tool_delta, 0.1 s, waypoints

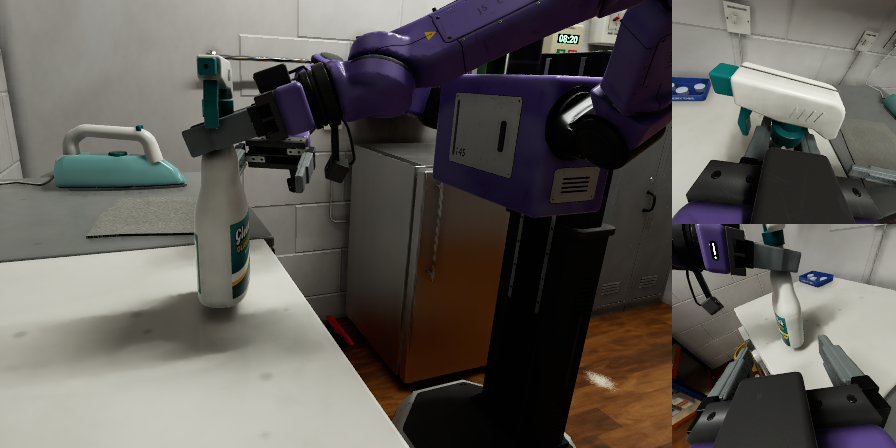R -99 145 660, -11 31 -94, -99 0 12, 94. L -146 70 515, -93 34 -9, -10 -1 100, 35. Camera 272, 1 30 95, 100 -4 0

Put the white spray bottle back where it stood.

R507498478500499500500 L506467511514500495466
